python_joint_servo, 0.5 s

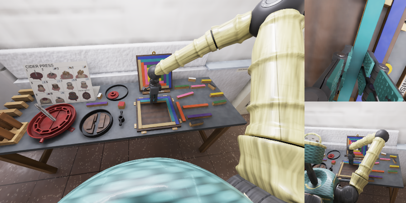R joints 123 26 40 110 -67 -49 -27, 689 -93 760, 0 3 -100, 100 -1 0, 21. Torso joints 498. Base. Camera 129 -11 1346, 68 -9 -73, -13 -99 0
arm.servo_j([2.149, 0.446, 0.695, 1.924, -1.165, -0.858, -0.474])
arm.gripper.move(0.021)
torso.move(0.498)
base.move(0.000, 0.000, 0.000)

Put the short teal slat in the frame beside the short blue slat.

arm.servo_j([2.120, 0.433, 0.692, 1.914, -1.194, -0.853, -0.453])
arm.gripper.move(0.013)
torso.move(0.499)
